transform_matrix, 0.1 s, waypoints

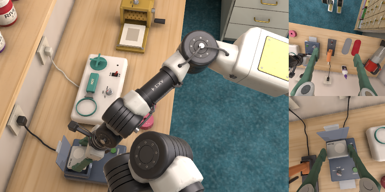R 787 -90 122, 49 0 -87, 0 -100 0, 78. L 575 136 372, 0 0 -100, 0 100 0, 124. Camera 525 336 1222, 7 -53 -85, -99 -15 1
right matrix: 0.872 -0.001 0.489 0.787 -0.001 -1.000 0.001 -0.090 0.489 -0.001 -0.872 0.122; gripper: 0.078
left matrix: -1.000 -0.001 0.000 0.575 -0.001 1.000 0.000 0.136 0.000 0.000 -1.000 0.372; gripper: 0.124

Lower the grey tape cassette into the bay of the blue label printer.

right matrix: 0.866 -0.001 0.501 0.790 -0.002 -1.000 0.003 -0.089 0.501 -0.003 -0.866 0.113; gripper: 0.060
left matrix: -1.000 -0.001 0.000 0.576 -0.001 1.000 0.000 0.136 0.000 0.000 -1.000 0.372
